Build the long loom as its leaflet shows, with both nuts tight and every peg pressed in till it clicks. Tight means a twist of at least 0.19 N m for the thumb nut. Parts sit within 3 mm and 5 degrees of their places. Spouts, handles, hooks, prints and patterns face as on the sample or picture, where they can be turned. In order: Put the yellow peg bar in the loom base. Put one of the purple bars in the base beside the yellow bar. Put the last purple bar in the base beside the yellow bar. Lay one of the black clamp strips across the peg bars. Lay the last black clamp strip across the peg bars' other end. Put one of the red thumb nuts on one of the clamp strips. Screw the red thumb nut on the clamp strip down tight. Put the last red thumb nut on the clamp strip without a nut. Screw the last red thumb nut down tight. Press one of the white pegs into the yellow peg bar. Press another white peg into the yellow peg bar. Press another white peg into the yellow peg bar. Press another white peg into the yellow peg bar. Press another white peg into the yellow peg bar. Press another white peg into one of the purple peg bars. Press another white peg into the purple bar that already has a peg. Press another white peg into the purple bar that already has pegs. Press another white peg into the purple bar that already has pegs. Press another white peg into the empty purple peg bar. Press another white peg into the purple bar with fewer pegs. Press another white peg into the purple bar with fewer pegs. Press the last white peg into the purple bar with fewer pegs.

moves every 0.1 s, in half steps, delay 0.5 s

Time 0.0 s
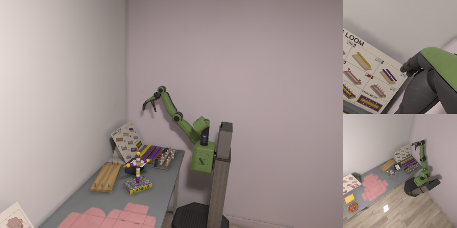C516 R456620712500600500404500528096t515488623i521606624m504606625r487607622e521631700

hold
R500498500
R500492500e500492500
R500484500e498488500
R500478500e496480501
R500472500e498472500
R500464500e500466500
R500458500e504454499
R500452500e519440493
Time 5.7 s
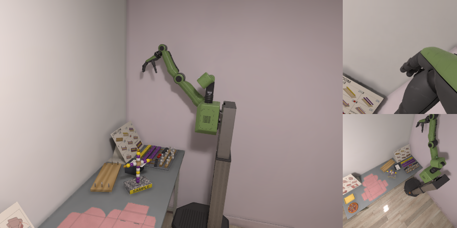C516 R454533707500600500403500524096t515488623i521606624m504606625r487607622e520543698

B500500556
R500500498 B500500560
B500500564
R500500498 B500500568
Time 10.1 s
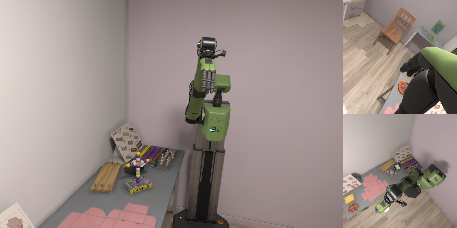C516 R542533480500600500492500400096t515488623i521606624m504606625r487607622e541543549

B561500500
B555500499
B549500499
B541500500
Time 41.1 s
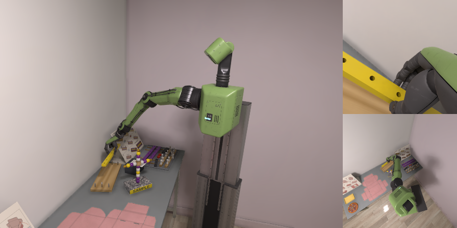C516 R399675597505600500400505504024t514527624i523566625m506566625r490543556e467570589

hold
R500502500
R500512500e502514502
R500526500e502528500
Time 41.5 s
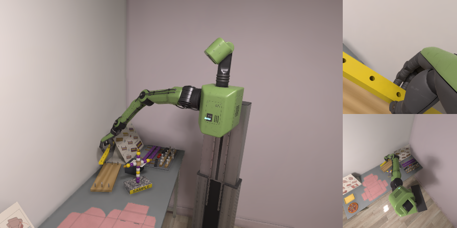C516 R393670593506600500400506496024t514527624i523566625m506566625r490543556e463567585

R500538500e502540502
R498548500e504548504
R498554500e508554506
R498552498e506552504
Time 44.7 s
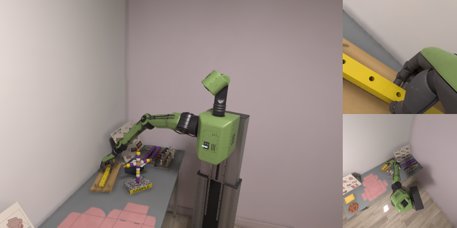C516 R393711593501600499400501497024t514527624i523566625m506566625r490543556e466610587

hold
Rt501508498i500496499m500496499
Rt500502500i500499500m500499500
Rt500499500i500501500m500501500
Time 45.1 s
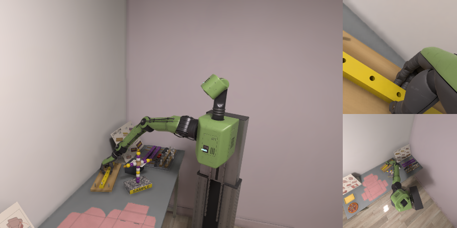C516 R393714593501600499400501496024t515527624i523566625m506566625r490543556e466613587

Rt500498500i500502500m500502500
Rt500497500i500504500m500504500
Rt500497500
Rm500502500r500499501
Rr500498505
R500498500r500499505
R500490500t501500500r500499505e498490498
R502476500m500501500r500499505e498474500
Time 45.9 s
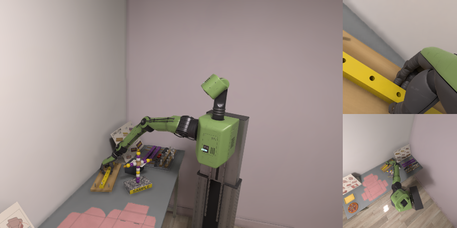C516 R393714593501600499400501497030t514524625i523569626m506569625r490543556e466614587

R502460500r500499505e498458498
R502448498e494448496
R502442498e492444494
R502448498e494450496
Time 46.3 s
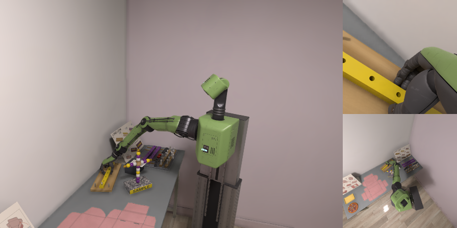C516 R393714593501600499400501497033t514523625i523571626m506570625r490542560e466613587

R504452500e498454498
R506454500e500456500
R504462500e504464504
R504476500e506478504
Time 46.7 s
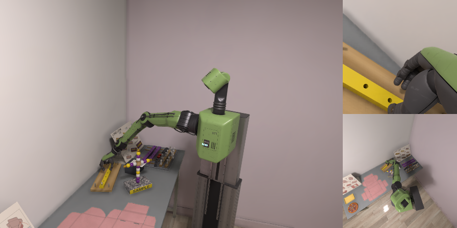C516 R393705593502600499400502497033t515523625i523571626m506571625r490541566e466605587

hold
hold
hold
hold
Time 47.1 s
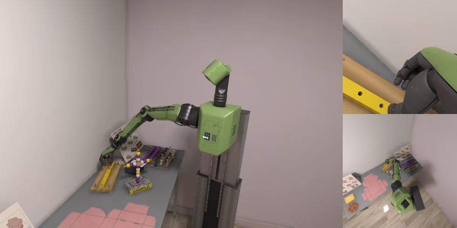C516 R393695593503600499400503497033t515523625i523571626m506571625r490541566e465595587

hold
B500500497
B501500489
B503500478
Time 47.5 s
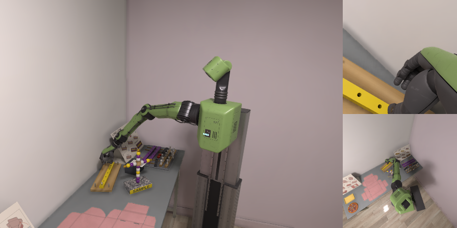C516 R393693593502600499400502497033t515523625i523571626m506571625r490541566e466592587

B505500465
R502500502 B506500454
R502500504500500500500 B507500445
B508500438
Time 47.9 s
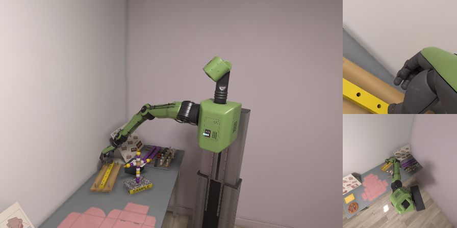C516 R394693594502600499400502497033t515523625i523571626m506571625r490541566e466592587

B510499431
R500500500 B510499426
R500500500 B510499422
B510499422
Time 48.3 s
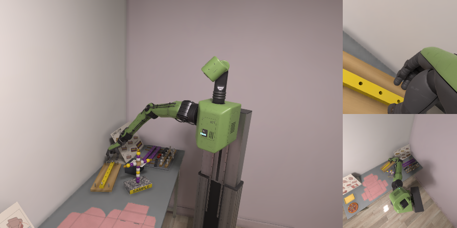C516 R402693612502600499400502508033t515523625i523571626m506571625r490541566e472592596

B511499423
B510499426
B510499430
B509499436
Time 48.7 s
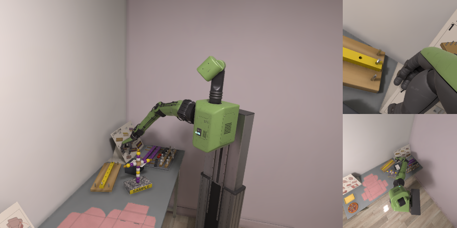C516 R423693642501600499404502529033t515523625i523571626m506571625r490541566e487592611

B508500444
B506500454
R499498499 B505500464
R497498497 B503500475
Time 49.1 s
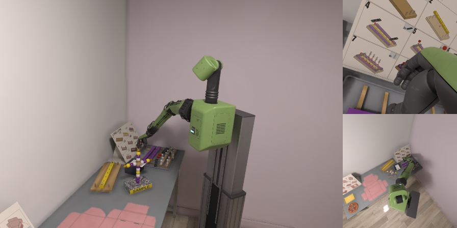C516 R452693670501600498414502550033t515523625i523571626m506571625r490541566e507592624

B502500487
R497500497
hold
hold
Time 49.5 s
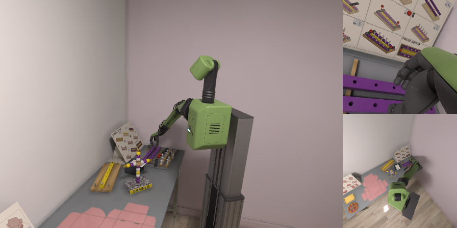C516 R475693684501600498423502563033t515523625i523571626m506571625r490541566e524592631

hold
hold
R492490503500494500500m500499500
R480476506499488499500
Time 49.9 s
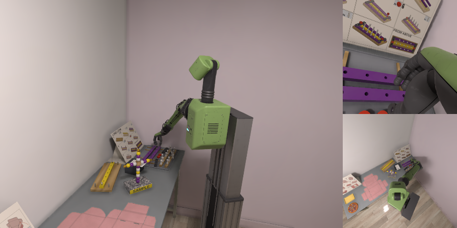C516 R480693687500600498425501566033t515523625i523571626m506571625r490541566e529592632

R466458512497478497500
R457442514497470497500
R451430514500466497500
R451422511500466497500
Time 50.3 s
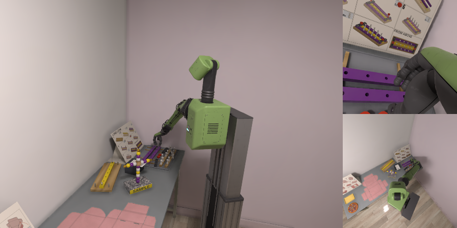C516 R480693687501600498425501566033t515523625i523571626m506571625r490541566e529592632

R455424507500468497500
R460430504500472497500
R470446502500478497500
R484466502500486500500
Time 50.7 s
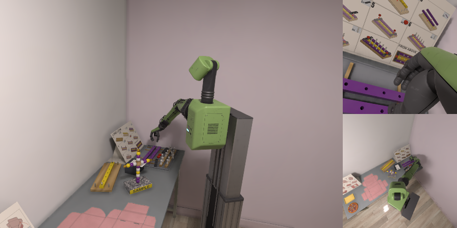C516 R472683689503600497414504551033t515523625i523571626m506570625r490541566e523589633

R494482500500494500500
R499494499
R499500499500500500500
hold
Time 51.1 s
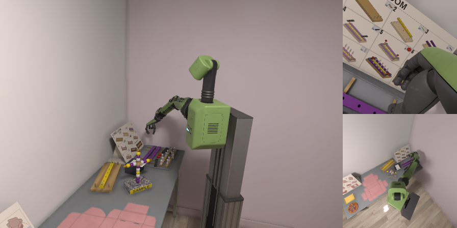C516 R462667691506600498405506530033t515523625i523571626m506570625r490541566e515583632

hold
R501506499e500508500
R501514499e500518500
R500526500e500528500
R499536501e500538500
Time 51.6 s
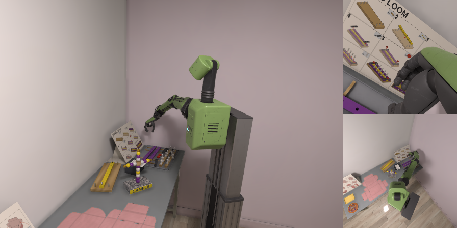C516 R461664691506600498403506525033t515523625i523571626m506570625r490541566e513582632

R500544500e500544500
R500552500e503544500
R500554500e504546501
R501546501e501544501
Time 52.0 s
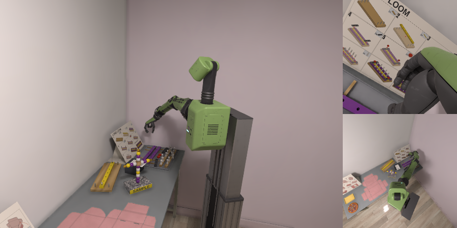C516 R461666691506600498403506525033t515523625i523571626m506570625r490541566e513583632

R499544501e500544500
R499544501e500544500
R499544501e500544500
R499546501e500544500
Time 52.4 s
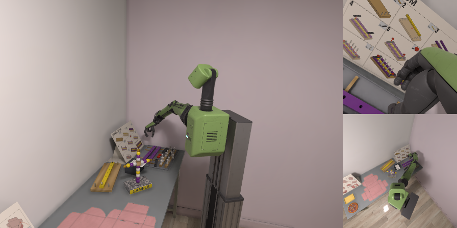C516 R461677691506600499403506525033t515523625i523571626m506570625r490541566e513592632

R499544501e500544500
R499544501e500544500
R499544501e500544500
R499546501e500544500
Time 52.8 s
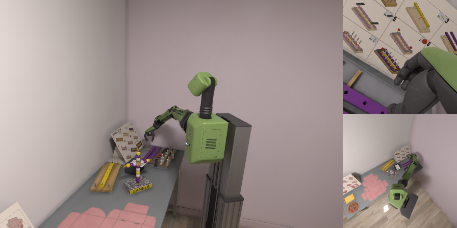C516 R461687691506600499403506525033t515523625i523571626m506570625r490541566e513603632

R499546501e500544500
R499546501e500544500
R500544503e500544500
R501542501e500544500
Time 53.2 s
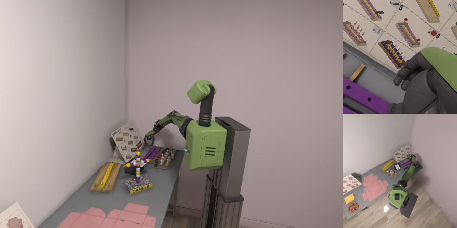C516 R461697691506600499403506526033t515523625i523571626m506570625r490541566e513613632

R500534500e497542500
R499524501e497532500
R500512500e499518499
hold
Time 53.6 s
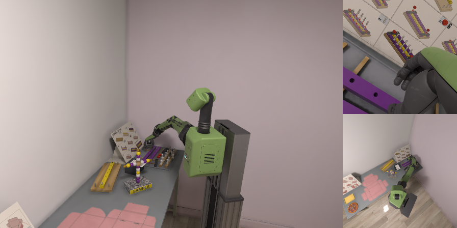C516 R461707691506600499404506526033t515523625i523571626m506570625r490541566e513622632

hold
hold
hold
R500508500502500504500i500501500m500501500
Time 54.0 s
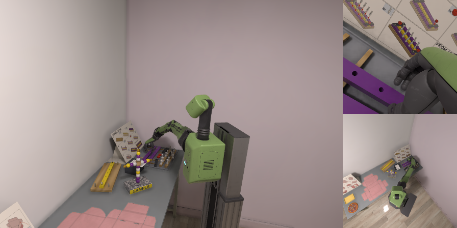C516 R461713691506600498403506525033t515523625i523571626m506570625r490541566e513631632

R501512499502500507500
R501514499502500507500
R501514499502500507500
hold
hold
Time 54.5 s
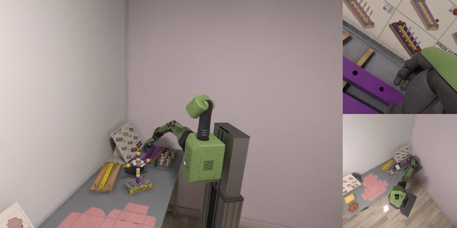C516 R461713691506600498403506525033t515523625i523571626m506570625r490541566e513632632

R499500499
Rt500506500i500494500m500495500
hold
Ri500494500m500495500
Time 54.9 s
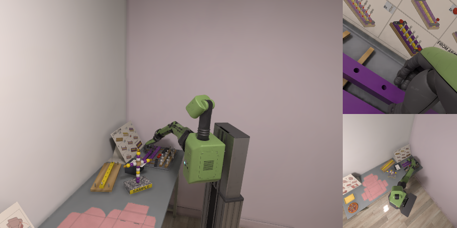C516 R461716691501600500403501525034t515523625i523572626m506571625r490541566e516634632

Rt500499500i500499500m500495500
Rt500504499i500497499m500499499
Rt501510498i500496499m500498499r500500498
Rt501515496i499494498m500497498r500500497
Rm500496498
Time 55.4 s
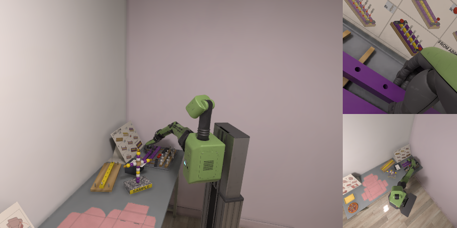C516 R461717691500600500403500525027t515526625i524568626m506568625r490541566e516634632

Ri499493498m500494498r500500497
Rt501511497r500500497
hold
Rr500500497
hold
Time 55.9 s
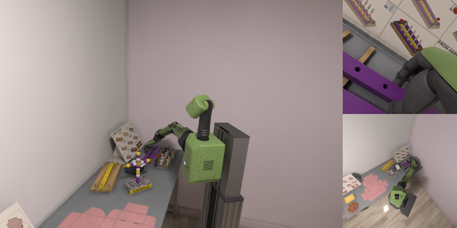C516 R461717691500600500403500525024t515527625i524566626m506567625r490541564e516634632

R500496500
R500490500t501512497r500501497e500492500
R500478500e500480500
R499466499e500468500
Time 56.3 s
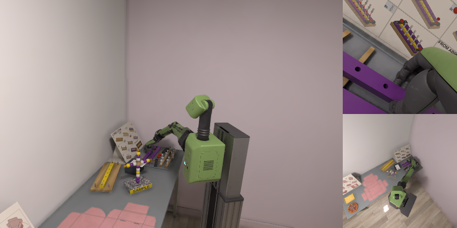C516 R461717691500600500403500525024t515528624i524566625m507567625r490541561e516634632

R500456497r500501499e500460500
R501448499e497456500
R501446499501500501500e497454500
R501450499e500456500
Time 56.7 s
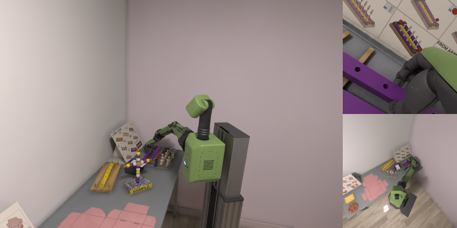C516 R461716691500600499403501525024t515528624i524566625m507567625r490541557e516634632

R501454499e500456500
R501454496e499456499
R501454496e499456499
R501454496e500456500
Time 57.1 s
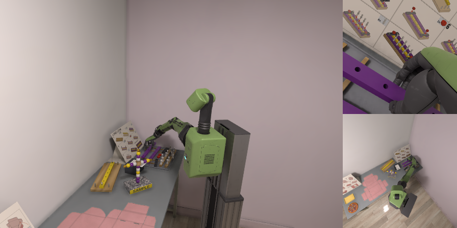C516 R461705691500600499403501525024t515528624i524566625m507567625r490542556e516625632

R503452497e497456500
R501452499e499456499
R500452497e497454500
R501452496e497456500
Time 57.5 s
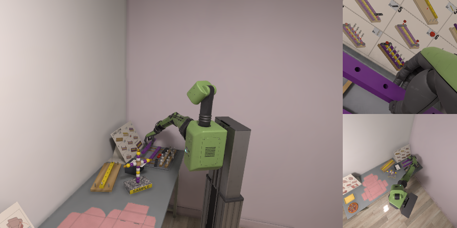C516 R461695691500600499403500525024t515528624i524566625m507567625r490543556e516615632

R501452496e499456499
R503452497e500456500
R503454497e500456500
R501454496e500456500
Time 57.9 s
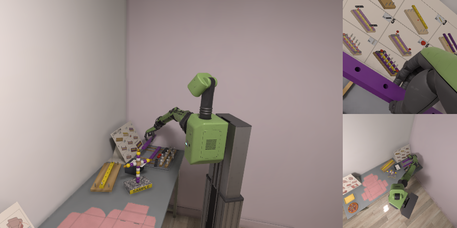C516 R461685691500600499403500525024t515528624i524566625m507567625r490543556e516605632

R500460497e500458500
R500470497e503464500
R501482499e503478500
Rt502512497r500501500
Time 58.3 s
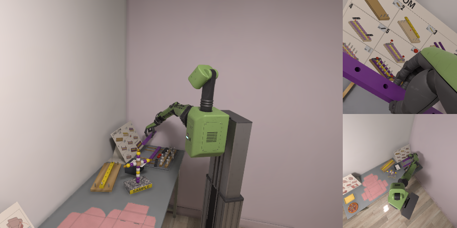C516 R461675691500600499403500525024t515528624i524566625m507567625r490543556e516595632

R500498500
hold
hold
hold
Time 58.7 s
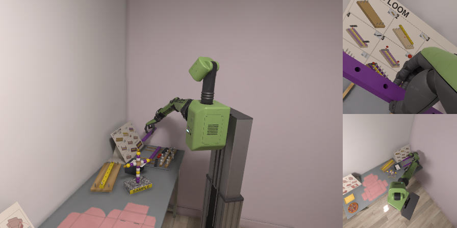C516 R461668691500600500403500525024t515528624i524566625m507567625r490543556e516586632

R489488497500498500500
R473476497501496501500
R453460494502494504500
R439446492500492506500
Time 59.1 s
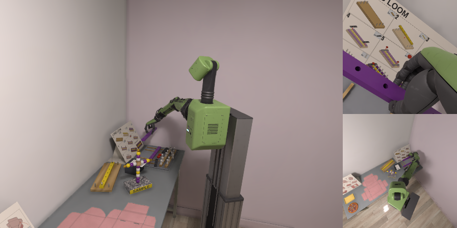C516 R461668691500600500403500525024t516528624i524566625m507566625r490543556e516585632

R430434489503492506500
R429430485503492506500
R427430481502490504500
R427432475502490504500
